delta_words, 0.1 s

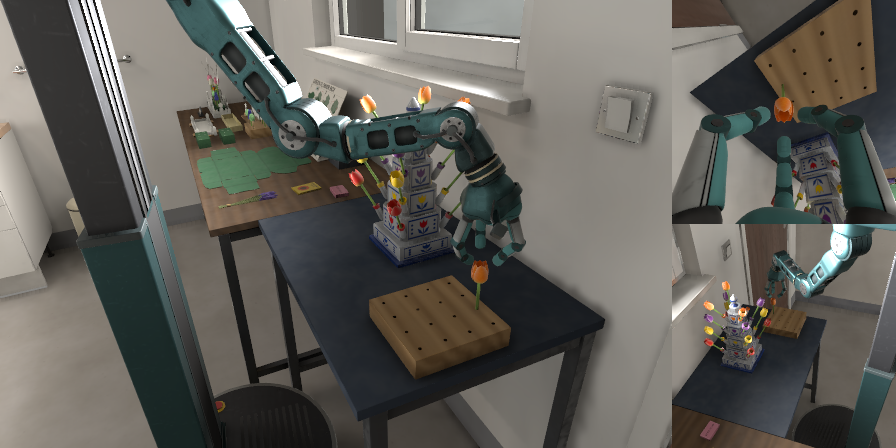R 236 428 681, 2 98 17, -78 -9 62, 39, tips 0 -28 153, 24 14 152, -24 14 153. Base. Camera 608, -3 46 89, 100 7 0

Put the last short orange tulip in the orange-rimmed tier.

R right 0 tipaway 0 open 1i500500500m500500500 B500500500
